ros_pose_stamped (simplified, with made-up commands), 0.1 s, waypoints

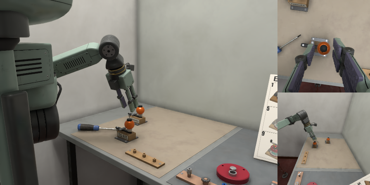R 669 25 150, 41 -3 -91, -7 -100 0, 38. Camera -93 -492 409, 83 51 -22, 52 -85 0
pose: {position: {x: 0.6685, y: 0.0249, z: 0.1496}, orientation: {x: 0.977, y: -0.036, z: 0.208, w: 0.008}}
gripper: {position: 0.0382}

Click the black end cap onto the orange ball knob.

pose: {position: {x: 0.6601, y: 0.0249, z: 0.2144}, orientation: {x: 0.977, y: -0.036, z: 0.210, w: 0.009}}
gripper: {position: 0.0604}
